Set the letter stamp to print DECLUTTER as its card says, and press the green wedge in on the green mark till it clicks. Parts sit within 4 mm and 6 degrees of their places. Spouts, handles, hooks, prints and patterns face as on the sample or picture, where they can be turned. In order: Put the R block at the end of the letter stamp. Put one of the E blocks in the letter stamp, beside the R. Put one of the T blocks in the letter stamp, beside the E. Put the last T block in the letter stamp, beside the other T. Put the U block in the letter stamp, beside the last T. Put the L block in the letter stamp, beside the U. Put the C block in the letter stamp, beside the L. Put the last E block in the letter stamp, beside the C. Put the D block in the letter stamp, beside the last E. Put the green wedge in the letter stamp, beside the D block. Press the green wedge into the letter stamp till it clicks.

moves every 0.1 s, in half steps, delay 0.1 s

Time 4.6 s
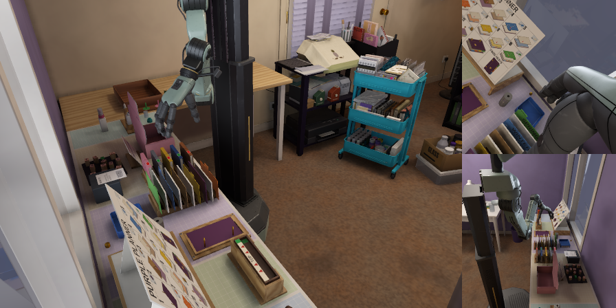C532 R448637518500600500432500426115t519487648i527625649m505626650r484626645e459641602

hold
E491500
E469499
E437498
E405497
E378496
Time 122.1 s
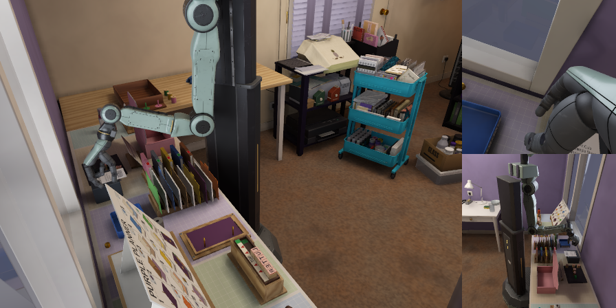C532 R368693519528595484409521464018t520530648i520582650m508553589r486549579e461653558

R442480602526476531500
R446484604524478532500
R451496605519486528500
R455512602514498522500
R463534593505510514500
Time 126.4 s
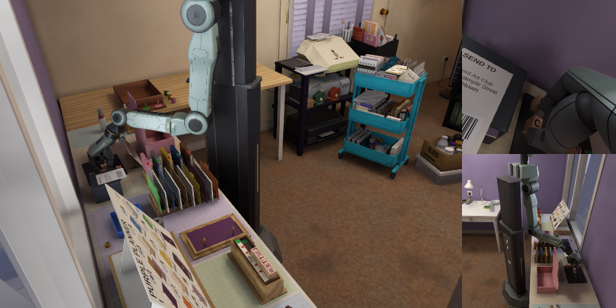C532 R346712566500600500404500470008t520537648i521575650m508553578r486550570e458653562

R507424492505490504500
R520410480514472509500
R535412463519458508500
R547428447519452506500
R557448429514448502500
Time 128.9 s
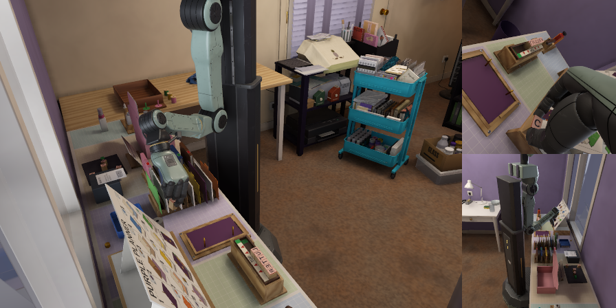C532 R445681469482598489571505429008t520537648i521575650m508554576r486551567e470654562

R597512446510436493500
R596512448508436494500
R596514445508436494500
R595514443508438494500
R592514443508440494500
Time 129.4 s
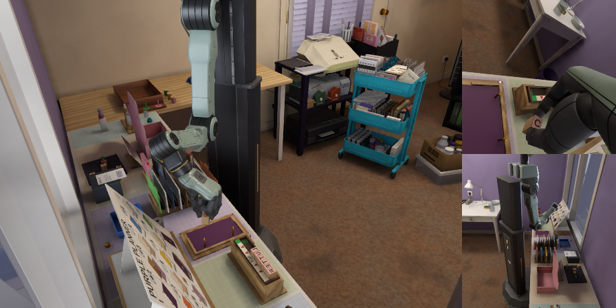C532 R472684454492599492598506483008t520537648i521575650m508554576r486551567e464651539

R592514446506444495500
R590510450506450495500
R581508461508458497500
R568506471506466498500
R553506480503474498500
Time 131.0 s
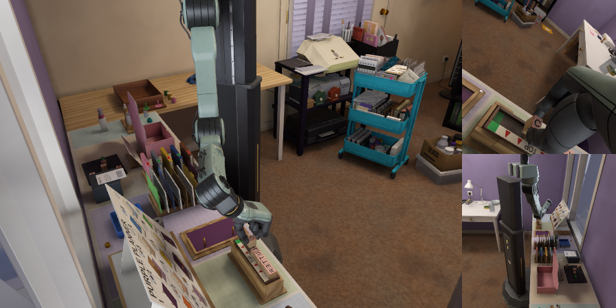C532 R505693437498600497590503544008t520537648i521575650m508554576r486551567e474639506

R504510502496500508500
R504510502496500511500
R504510502494500509500
R501512502495500506500
R501512502496500505500
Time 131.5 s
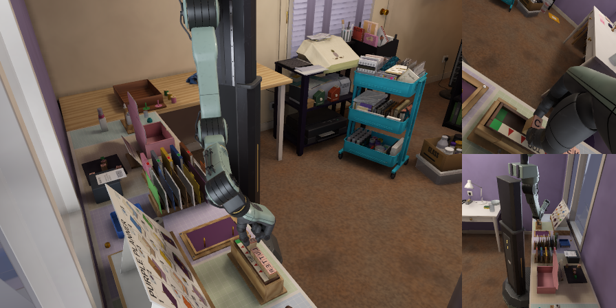C532 R506695438490599494589512544008t520537648i521575650m508554576r486551567e475640508

R501510502498500504500
R503506500
R503504500
hold
R502500503
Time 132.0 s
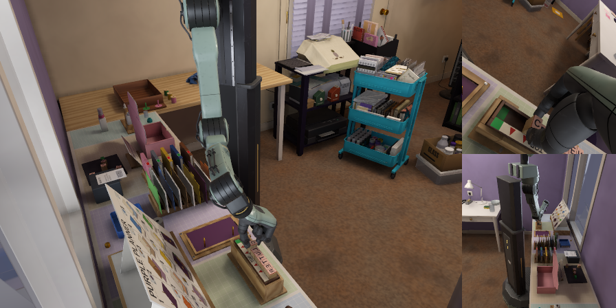C532 R506698438487599492589515543008t520537648i521575650m508554576r486551567e476640509

R502500503502500499500
R500502500504500495500
R498504497504500489500
R495508496506500485500
R492510496509500486500
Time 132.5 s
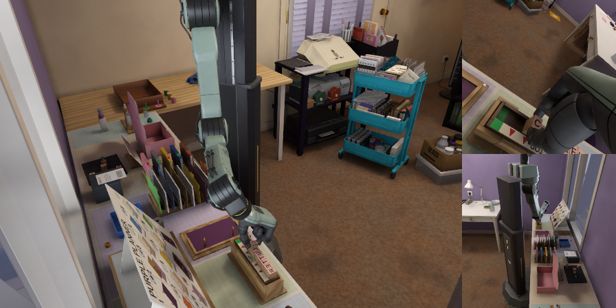C532 R506699438492600495589509544008t520537648i521574650m508554576r486551567e475639508

R494508495506500488500
R497506492504500492500
R499506496504500495500
R499504498
hold
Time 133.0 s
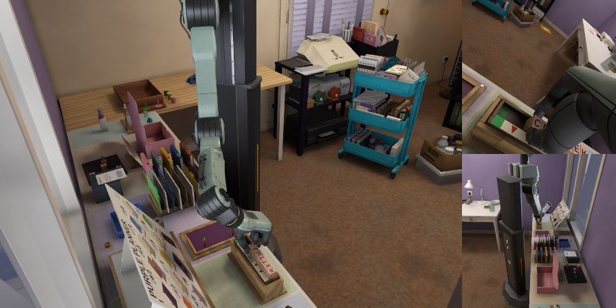C532 R506701437501600500590499544008t520537648i521574650m508554576r486551567e473637504

hold
R502500499t501508498i501491497
Rt500501500i500499500
Rt500499500i500501500
hold
Rt500499500i500501500
R500498500
Rt500496500i499504500
R500496500t500495500i499506500m500498504r500498505
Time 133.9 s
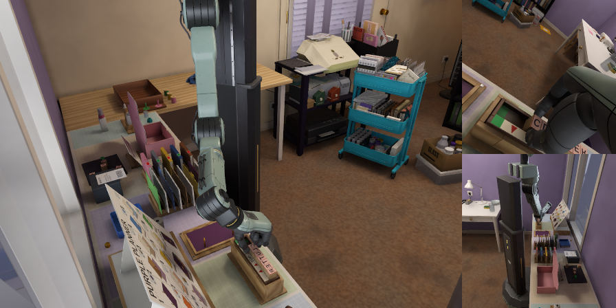C532 R506701437501600500590499544012t520535648i521577650m508554576r486551567e473637504

R500488500i499504499m500499504r500499506
R500478500t500499500m500499509r500499506
R496470501r500499507
R490466503500504500500m500500504r500499506
R470474510501510494500m500500503
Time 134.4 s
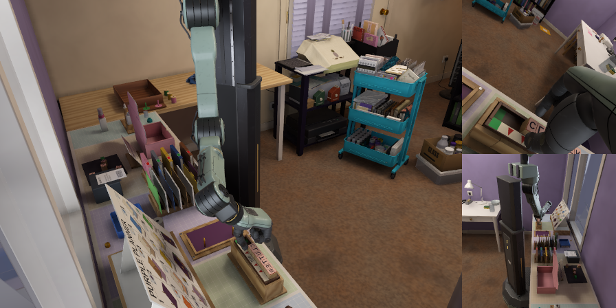C532 R505696437501600500590499544018t520530648i520582650m508552584r486549575e473637505

R444486519500516490500m500500503
R416496531500526487500r500500501
R397500540500532483500m500501503
R391498548498536481500
R393496551496538481500
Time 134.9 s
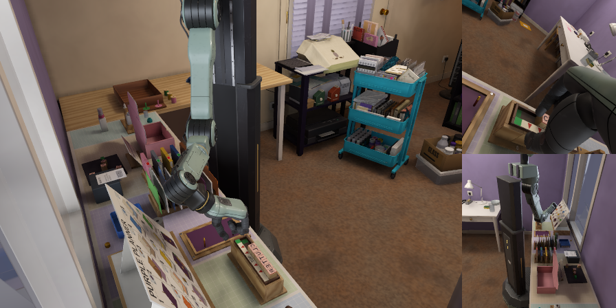C532 R488692443511599498596490526017t520531648i520582650m508552588r486548580e464644517

R397496553494538482500
R401496552494538482500
R402496549492538483500
R401496548492538486500
R401494545493540488500
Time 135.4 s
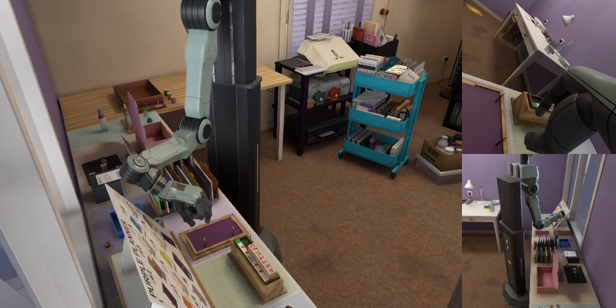C532 R461690456526595484596472492018t520531648i520582650m508553590r486548580e457651538

R395498544493538488500
R387504543494538489500
R383512541500534493500
R381516538505528496500
R382522537512524503500
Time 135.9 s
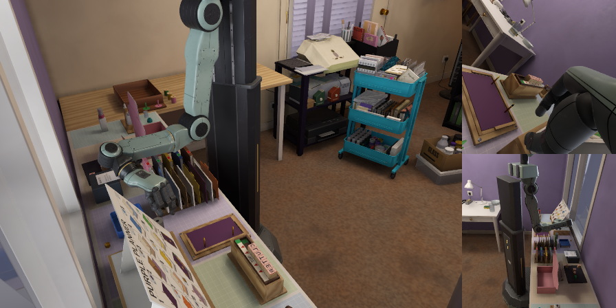C532 R432690468529591469583460462018t520531648i520582650m508553590r486548580e454652547

R386526541518520511500
R391526548525516523500
R395524554531516534500
R404516565533518540500
R411508575533522540500
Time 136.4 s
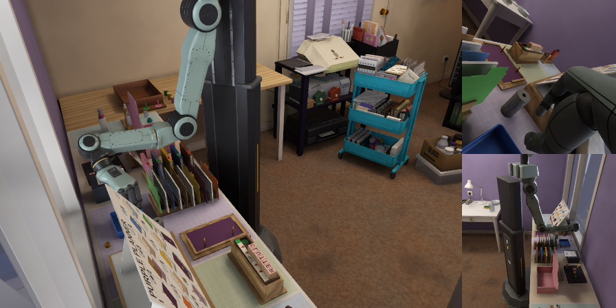C532 R401696481511598481578480441018t520531648i520582650m508553590r486548580e443649546

R418500584528528534500
R423492594523532527500
R428486600519536521500
R431482600515538514500
R433480604511540504500
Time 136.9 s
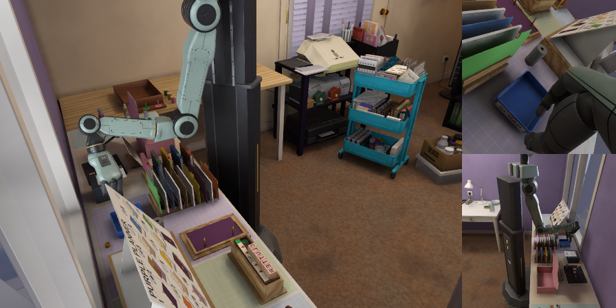C532 R377696506482598506560516421018t520531648i520582650m508553590r486548580e444650551

R433480606506544498500
R433482611500544493500
R436486614492544489500
R441490617486544488500
R445498619484542489500
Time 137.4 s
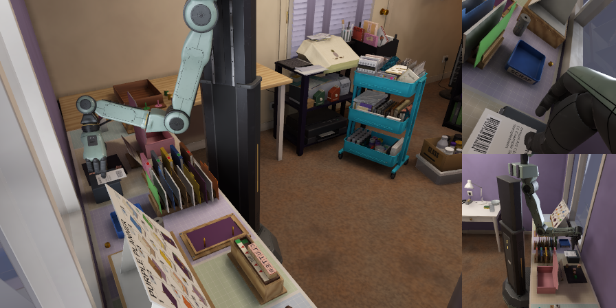C532 R358690538493599511521513403018t520531648i520582650m508553590r486548580e434648561

R445508617487538490500
R445518612493532490500
R447526603498522491500
R452530592506514491500
R462532582510506490500
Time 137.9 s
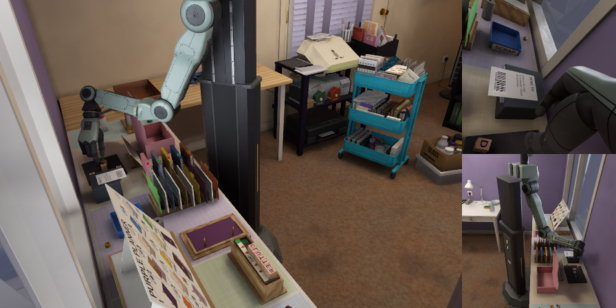C532 R345694566504600502493503400018t520531648i520582650m508553590r486548580e422642573

R468532574513502490500
R476528561513500490500
R483524548510498493500
R493526530508498497500
R499526516
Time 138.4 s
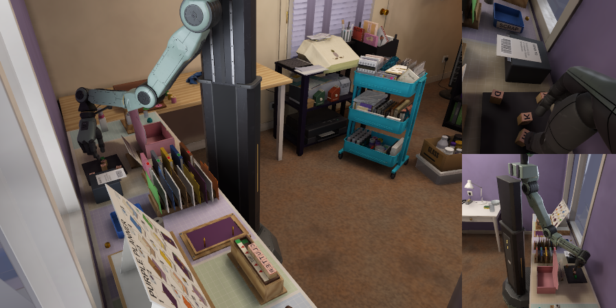C532 R338702585514598510491512401018t520531648i520582650m508553590r486548580e407630582

R499522506503500500500
R500516500
R500510497
hold
R500500500
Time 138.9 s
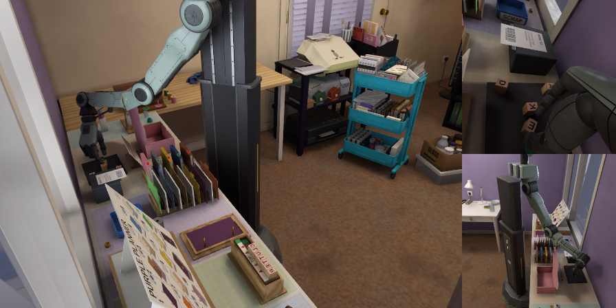C532 R338708587515598512492514401018t520531648i520582650m508553590r486548580e405628583

hold
hold
R501502502
R502506503
R502510503500502500500
R502516503
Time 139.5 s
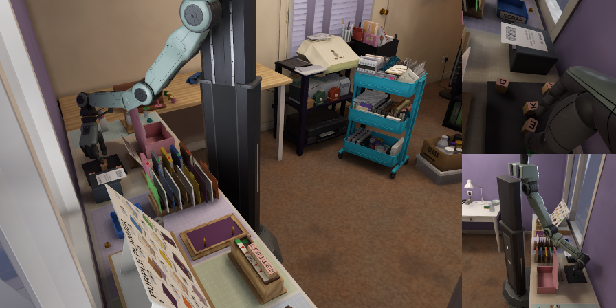C532 R338708588515598512492514401018t520531648i520582650m508553590r486548580e405628583

R501520502
R500520500
R500514500
R500510500
hold
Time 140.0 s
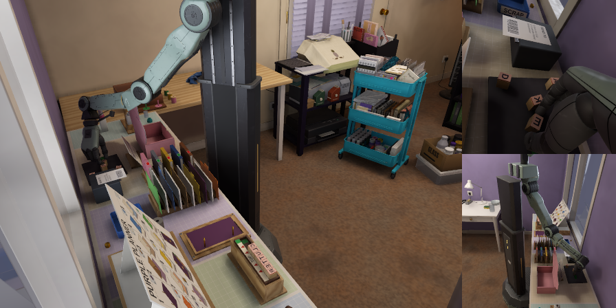C532 R338713588515598512491514401018t520531648i520582650m508553590r486548580e404627584

hold
hold
Rt500502500i500499500
Rt499506500i500495500
Rt500509500i501492500
Rt500504500i501491500
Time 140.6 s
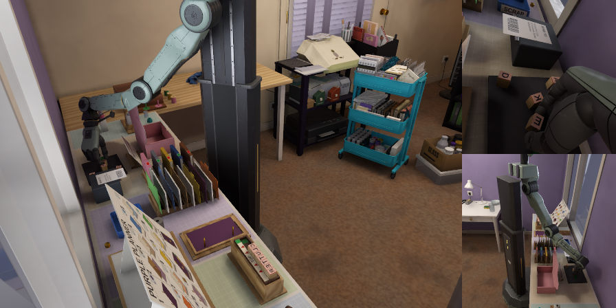C532 R338714588515598512491514401013t519534648i520579650m508553590r486548580e404627584

Rt500499500i500501500
Rt500504499i500497499m500500499r500500499
Rt501512497i501491497m500499496r500500496
Rt501516496i502486496
Rm500500496r500500496
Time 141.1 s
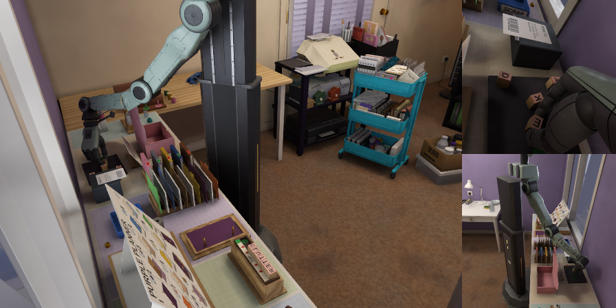C532 R338714588515598512491514401008t519538648i521576650m508552587r486549577e404627584

Rt502515496i503485496m500500496r500500497
Rm500500496r500500497
Rm500500496r500501497
Rm500500496r500501497
R500498500
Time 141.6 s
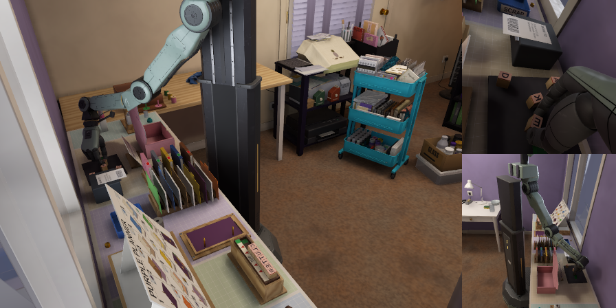C532 R338714588515598512491514401007t519538648i522576650m508552582r486549573e404627584

R500492500i501485495m500500496r500501497
R500480500
R500466500
R500456497m500502499r500501498
R501450492502500499500
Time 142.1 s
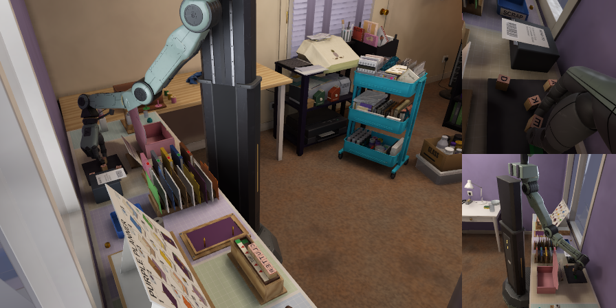C532 R338709588515598512491514401007t519538648i521576650m508553577r486550569e405628583

R506452481504502499500
R511460464510502500500
R516468448513504500500
R521472439516506501500
R531472431517506502500
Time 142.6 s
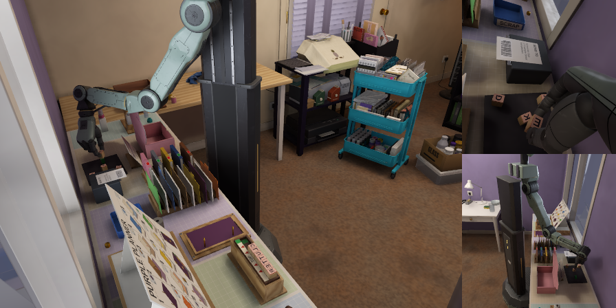C532 R340697581514597519489520403008t519538648i521576650m508554576r486551567e413635576

R536472425517506502500
R543474417518508504500
R553474407521510504500
R561476398521512504500
R565480393521514504500
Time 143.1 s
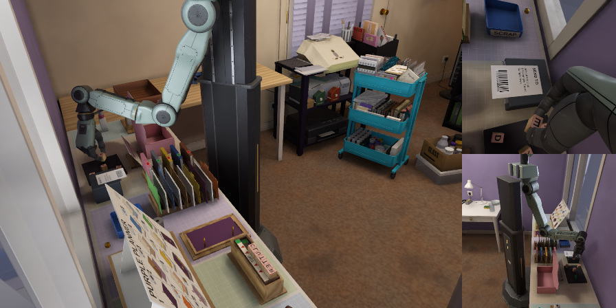C532 R351689560512593535481537409008t519538648i521576650m508554576r486551567e428645563

R566486392520514507500
R567490396518514507500
R570492400514514509500
R572490403510514510500
R576488408506514511500
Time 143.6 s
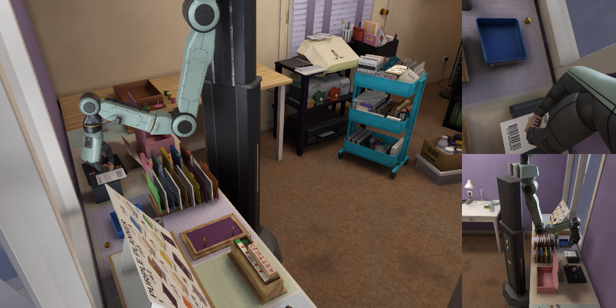C532 R369685532511586550466551421008t519538648i521576650m508554576r486551567e445651552

R576490412501514514500
R577490416496512515500
R579490422494510515500
R577492426490510517500
R574492429488506517500
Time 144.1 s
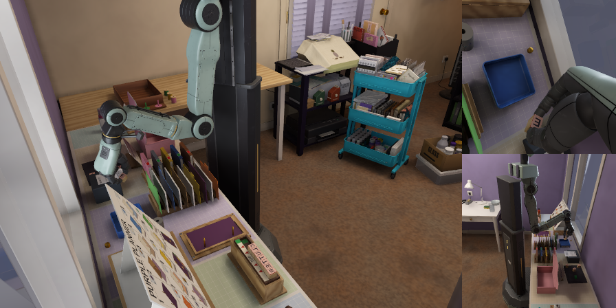C532 R390682507505586550449546427008t519538648i521576650m508554576r486551567e459653552

R572492433486502518500
R570494437484502519500
R570496440482502519500
R569498442479502519500
R569498445476502518500
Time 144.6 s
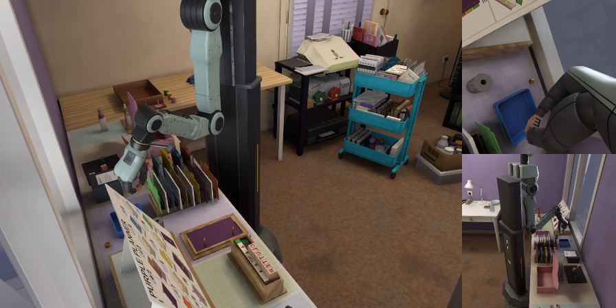C532 R410680488490592539440525424008t519538648i521576650m508554576r486551567e469654560

R569502448473506518500
R567506449471508515500
R568510451468510514500
R567514452464514512500
R568516454462514509500
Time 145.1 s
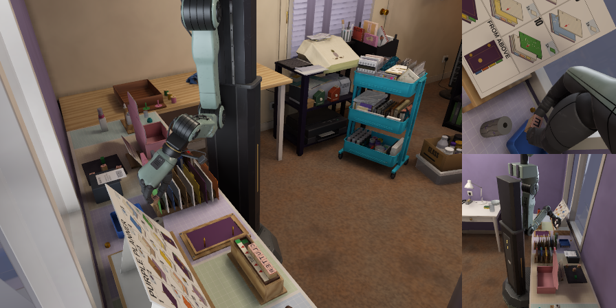C532 R428681473475595516433495426008t519538648i521576650m508554576r486551567e470653570

R571516454459514506500
R576516455456514501500
R585516456454512495500
R593516454457512490500
R602516453464512479500
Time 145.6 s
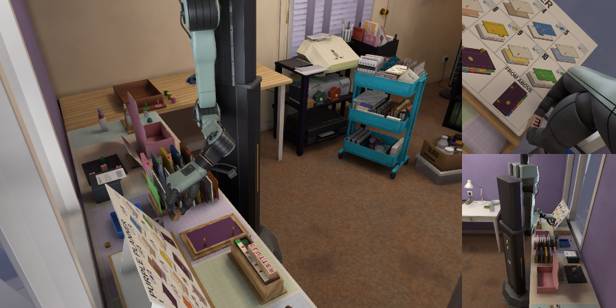C532 R449685459470594481425465444008t519538648i521576650m508554576r486551567e466653573

R609516452475514471500
R613518457492516466500
R614514461509514463500
R610506467524506462500
R602500473531500464500
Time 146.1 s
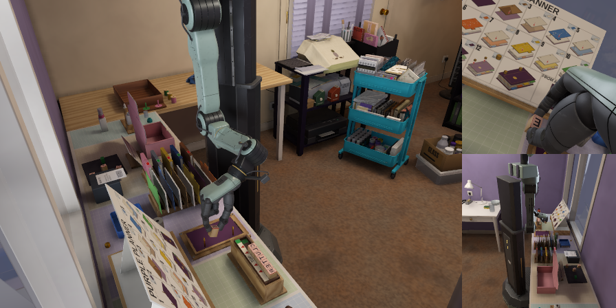C532 R480689446489594469411477461008t519538648i521576650m508554576r486551567e471654555

R586494480530496470500
R564492489525494476500
R541496494517494482500
R520506497510496490500
R506514498
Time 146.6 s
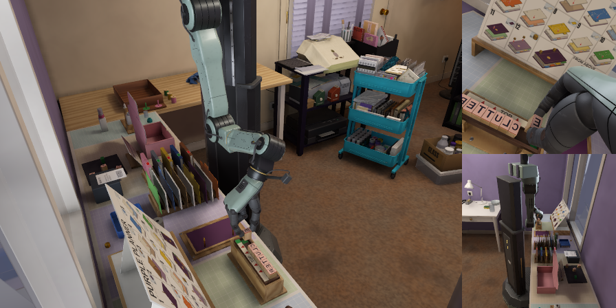C532 R502689443513599490410507457008t519538648i521576650m508554576r486551567e480651539

R500516500
hold
R500502500
hold
hold
R499502498500500497500
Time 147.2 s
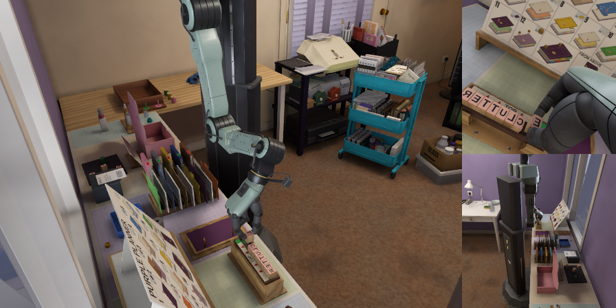C532 R503692443515599492411510456008t519538648i521576650m508554576r486551567e480651538

R498506497502500493500
R498508497504502492500
R496510498506502491500
R496512498504500489500
R496512498504500489500
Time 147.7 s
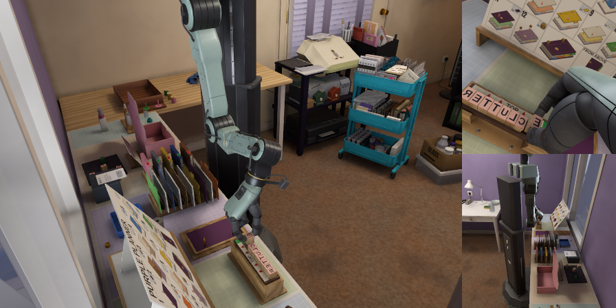C532 R503694442520598495411516458008t519538648i521576650m508554576r486551567e480651538

R497510500504500492500
R496510498502500493500
R497510500504500495500
R499508498
R499506498
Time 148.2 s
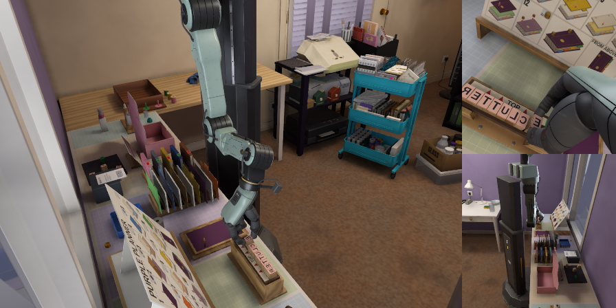C532 R502697442528596499413525458008t519538648i521576650m508554576r486551567e478651537

R497504500
R497502500
R497502500
R497502500498500501500
R500502500496500505500
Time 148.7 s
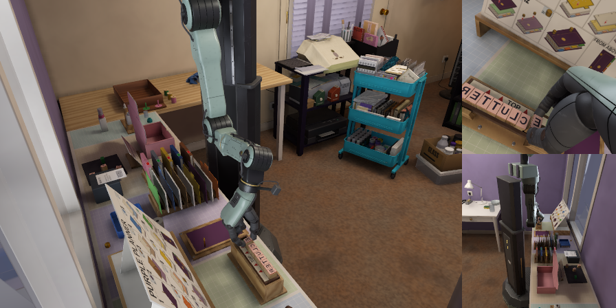C532 R502698442528596499413525458008t519538648i521576650m508554576r486551567e478651537

R504504502494500512500
R507508502492500516500
R508508501491500514500
R507508500493500510500
R504508499496500508500
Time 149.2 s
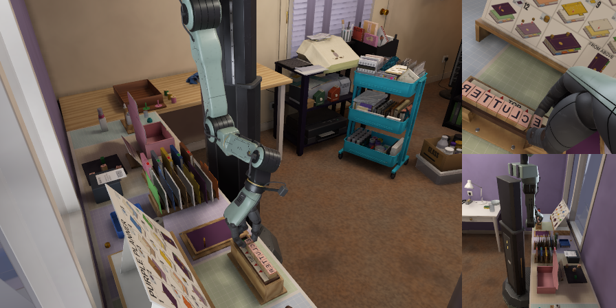C532 R503700442518598493411513457008t519538648i521576650m508554576r486551567e480651539

R503506498
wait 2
Rt503511497i502489497
Rt501504499i501496499
Rt500499500i500501500
R502498499
Rt500499500
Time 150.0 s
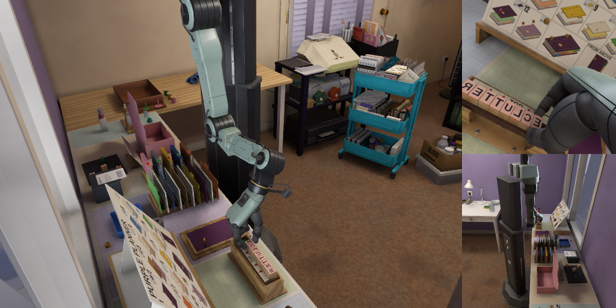C532 R503701441515599492410510457010t519537648i521577650m508554576r486551567e480651539

Ri500501500
Rt500497500i499503500
R500496500t500496500i499504500
R498486501t500496500m500499502r500499502
R498478501t500497500i500501500m500499506r500498506
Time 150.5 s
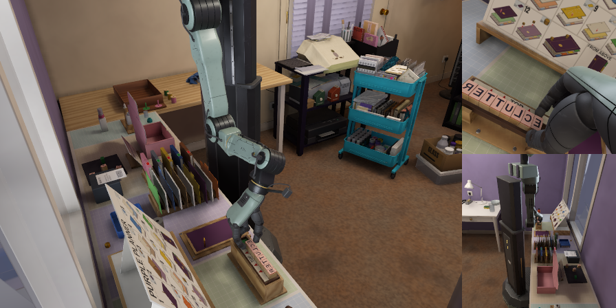C532 R503700441515599492410510457016t519533649i520581650m508554576r486551567e480651539

R496470501m500500507r500499507
R491466502501500502500m499501506r500499507
R472474509504502502500m499501504r500499506
R448484517507504502500r500499505
R423492528508506504500m500500503
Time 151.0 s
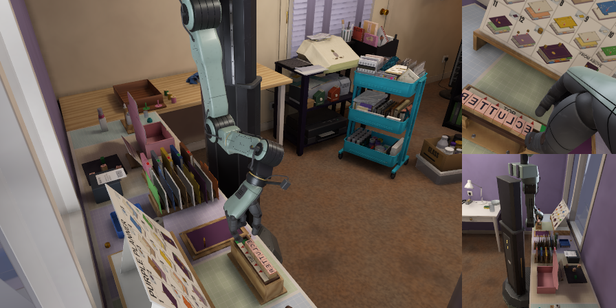C532 R500693442514599493410509458018t519531649i520582650m508554584r486549577e480651539

R406498538509506506500
R392500547512508506500m500500502
R386498549512510506500m500499502
R386498549512510506500
R386500549510510507500
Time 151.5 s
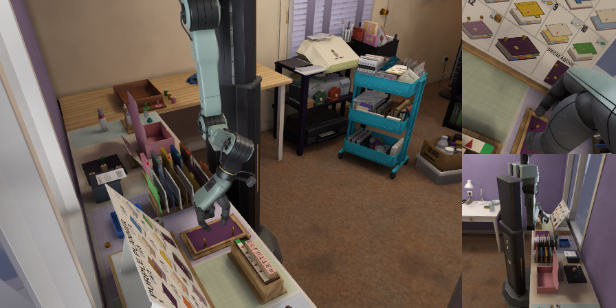C532 R474692453510599501407510465018t519531649i520582650m508554587r486548579e472653548

R385500550510512507500m500499501
R385500550511512504500
R385502550512510503500m500500501
R383502551514510502500
R386504551514508499500
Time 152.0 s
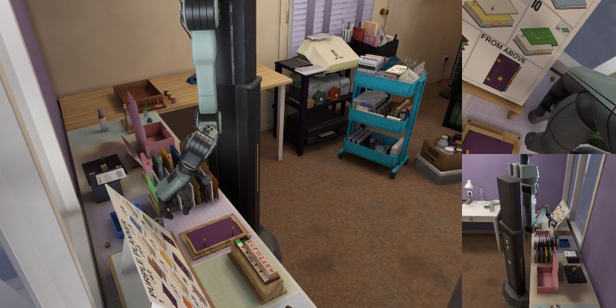C532 R442692468508599511404511475017t519531649i520582650m508552589r486548579e469654556

R389506552515504496500
R391506555514502495500
R393504558509500496500
R396502561506498498500
R400502566503496500500
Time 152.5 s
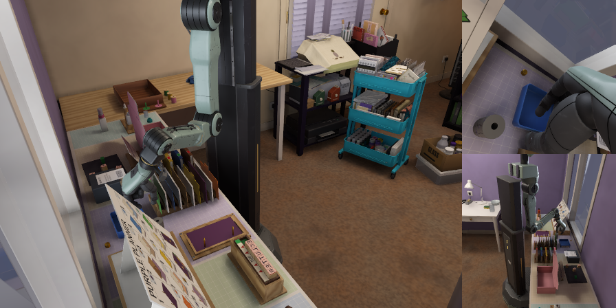C532 R412693483514596522404519480017t519531649i520582650m508552589r486548579e467654556

R399502572
R400500576499498506500
R402496582496502508500
R407496586496504508500
R409494589498506507500
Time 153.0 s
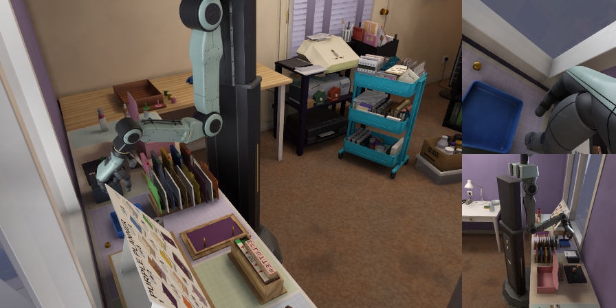C532 R384693504514597522404518479017t519531649i520582650m508552589r486548579e466654557

R409492589499506508500
R409488589500502510500
R409486589502498509500
R415486590506494508500
R423490594510490507500
